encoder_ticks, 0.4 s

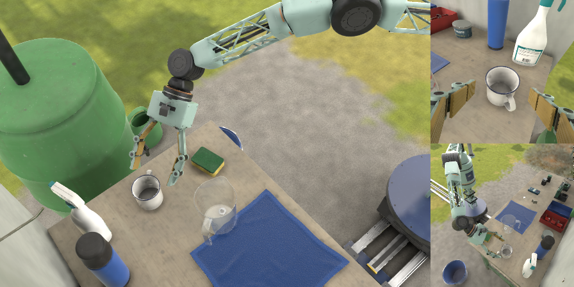R joints 38 76 42 58 51 -97, 1110 -561 93, 69 31 -66, 41 -91 1, 121. Torso joints 264. Camera 1305 96 1180, -31 -47 -83, -79 62 -6
2481,2917,2528,2712,2632,944,121,264

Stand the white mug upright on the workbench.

2507,2845,2598,2695,2659,938,121,264
